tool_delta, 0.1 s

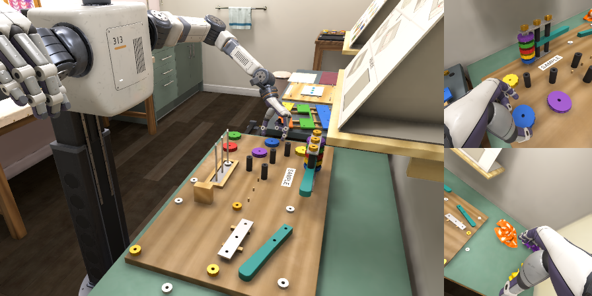R -247 126 380, 0 100 0, 93 0 -36, 96, tips 15 -12 123, 21 106 124, 4 106 125, -13 107 122, -28 104 102. L 185 511 1074, -25 91 -34, -81 0 59, 42, tips 15 -8 125, 15 -86 126, 6 -44 74, -10 -40 66, -22 -39 60. Base. Camera 567, 0 46 89, 100 1 0

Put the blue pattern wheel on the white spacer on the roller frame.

L499500503500500500501t500499500i500500500m500500500r500501500l501499500 B500500500
